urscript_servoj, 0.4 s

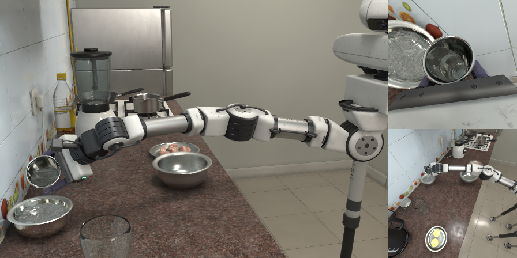R joints 11 101 -102 35 -119 54 -11, 1113 7 107, 78 -30 -55, 35 -51 78, 67. Torso joints 574. Camera 911 947 492, -18 -94 -28, -98 19 0
servoj([0.2001, 1.7636, -1.7832, 0.6177, -2.0819, 0.9462, -0.1872])
rq_move(99)
set_torso([0.574])

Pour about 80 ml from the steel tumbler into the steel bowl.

servoj([0.1843, 1.7605, -1.7940, 0.5892, -2.0684, 0.9336, -0.3299])
rq_move(121)
